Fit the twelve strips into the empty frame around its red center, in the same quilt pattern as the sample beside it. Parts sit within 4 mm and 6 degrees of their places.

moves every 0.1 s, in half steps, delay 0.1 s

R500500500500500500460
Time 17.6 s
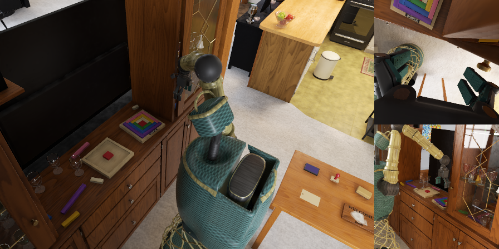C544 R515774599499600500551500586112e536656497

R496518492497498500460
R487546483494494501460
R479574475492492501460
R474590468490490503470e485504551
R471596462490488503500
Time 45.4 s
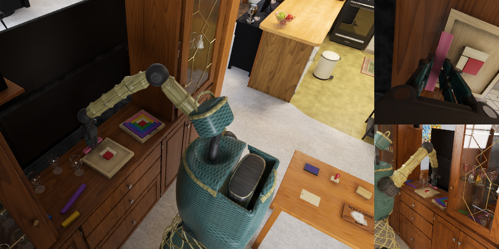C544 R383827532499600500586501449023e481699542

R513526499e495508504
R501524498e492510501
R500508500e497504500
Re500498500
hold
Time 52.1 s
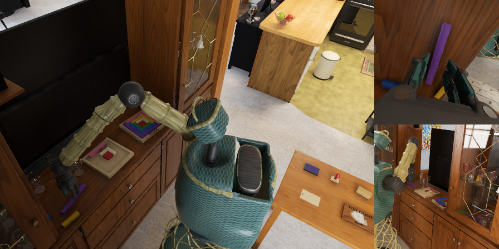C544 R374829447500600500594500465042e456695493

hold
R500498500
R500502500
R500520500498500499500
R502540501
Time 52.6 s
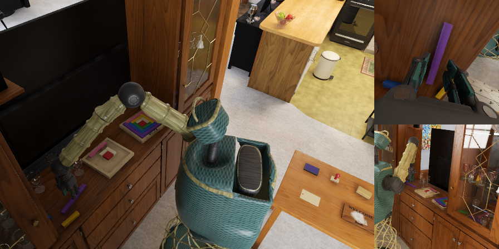C544 R374829447500600500594500465042e455695492

R502548501
R502542501
R501532498
R500522500
R500510500
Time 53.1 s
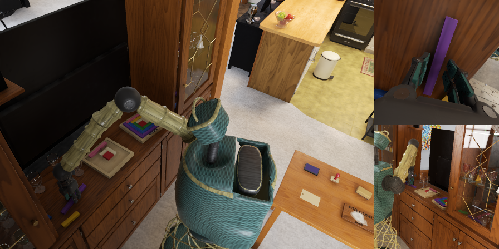C544 R375841447500600500594500465042e451701491

hold
hold
R500500500500500500475
hold
hold
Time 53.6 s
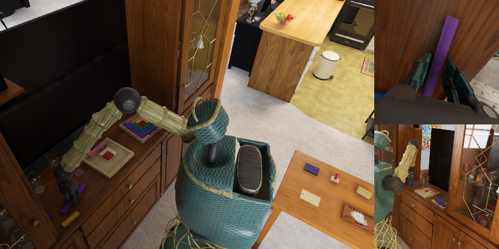C544 R374841447500600500594500465028e451702490

hold
hold
hold
R502476501
R504454505500498500500e518474516
R514450518500490500500e522466531
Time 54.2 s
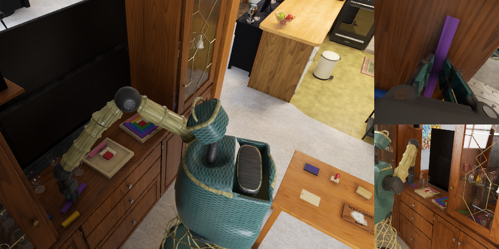C544 R374838447500600500594500465023e452700491

R527460535500480500500e522466544
R535476550500472500500e522470558
R542488558501466498500e519478566
R541494560500464497500
R535494560500462497500
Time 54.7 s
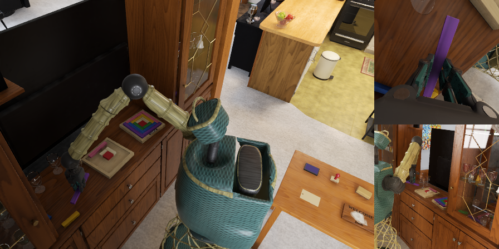C544 R383831459500600500599500489023e458692504

R531492560501462498500
R527490557501464498500
R523488554500464500500e516494569
R517486552500464500500e515500571
R514490552501464498500
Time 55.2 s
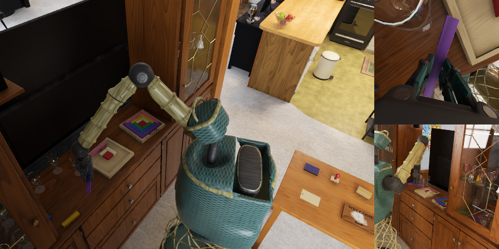C544 R391828475500600500597500525023e463689522

R512494548501464498500
R511496545500464500500
R510496544500464500500e513510564
R508494543500464500500
R506492542500462500500
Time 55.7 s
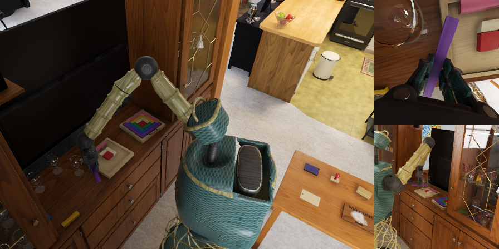C544 R394827488500600500583500556023e467690540

R502488541500462500500
R500488540500464500500
R499494542501464498500e511520555
R499504539500466500500
R498522526500478500500
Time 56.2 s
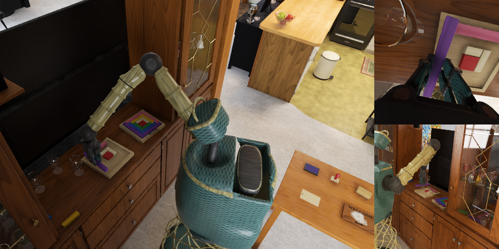C544 R394825500500600500558500582023e471694555

R500532510500490500500
R499522502
hold
R502500501
hold
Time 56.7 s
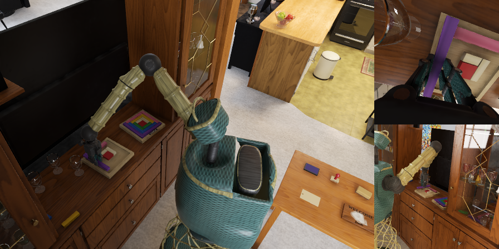C544 R394830502500600500551500586023e469697559

R501502498
R504510498
R508518499
R507520500
R504518501e493510502
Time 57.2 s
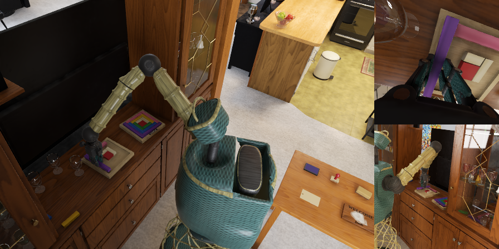C544 R395833502500600499551500586023e469698559

R502512501e494510505
R502508501500498500510
R502504501500498500509
hold
hold
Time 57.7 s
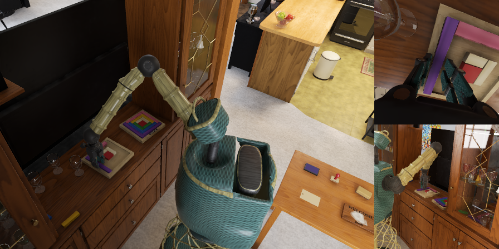C544 R396835503500600500551500586032e467700559

R498496499
R500476497
R500458490
R495458469499500502500
R489472445498500503500e492492474
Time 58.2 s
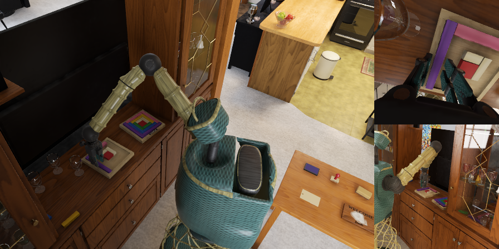C544 R395829501500600499551501586032e469697559

R476488421496500505500e476500458
R469498408495500506500e464506444
R458502405495500506500e459512440
R450502409495498506500e457518444
R440502416492500507500
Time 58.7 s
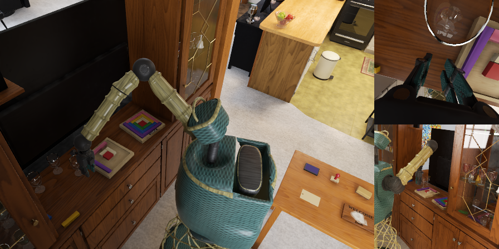C544 R387827478495600496550506586032e463697547

R434502421492500507500
R430502424494500508500e458532449
R428504422494500508500
R428510425493500510500
R430512424492498511500
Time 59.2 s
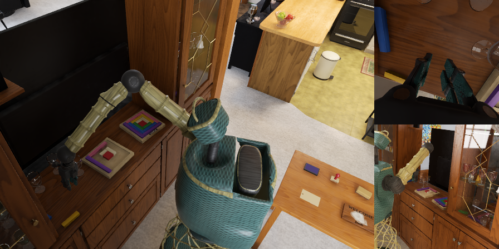C544 R368828457489599491550513586032e451705532

R432514423493498510500e461546452
R431516425493500510500
R430518426492500511500
R430516429492500511500
R444514441493500510500e471546462
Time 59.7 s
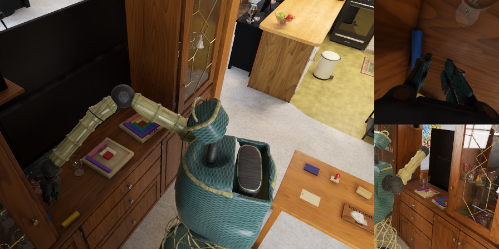C544 R349832436481597484548523585032e440717516

R460512460495500506500e481536476
R479506482
hold
hold
R499500502499500502500
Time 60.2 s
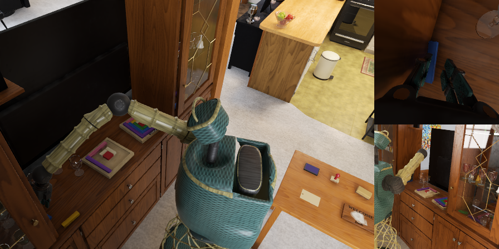C544 R342834429478596482547527584032e436725509

hold
R498502499
R496514495
R493526492
R494528495499500502500
